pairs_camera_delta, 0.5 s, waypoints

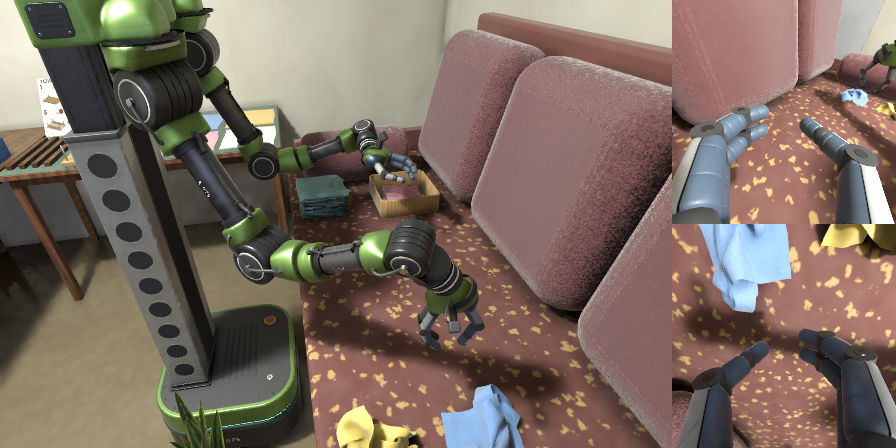R 217 221 773, 11 82 55, -99 5 13, 32, tips 0 -25 146, 12 24 146, -12 24 147. L 204 -139 1161, 70 55 -46, -70 42 -58, 34, tips 0 26 145, 12 -25 146, -12 -25 146. Base. Camera 1454, -5 -84 -55

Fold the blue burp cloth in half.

R: position x=+14 y=+99 z=-37 rotation rx=+0.5 ry=+9.4 rz=+10.4 grip=+1 thumb thumb_x=+0 thumb_y=+0 thumb_z=-1 index index_x=+0 index_y=+0 index_z=+0 middle middle_x=+0 middle_y=+0 middle_z=-1 | L: position x=+2 y=+15 z=-17 rotation rx=-5.2 ry=+9.0 rz=-0.7 thumb thumb_x=+0 thumb_y=+0 thumb_z=+0 index index_x=+0 index_y=+0 index_z=+0 middle middle_x=+0 middle_y=+0 middle_z=+0 | base forward=+0 left=+0 turn_left=+0.0
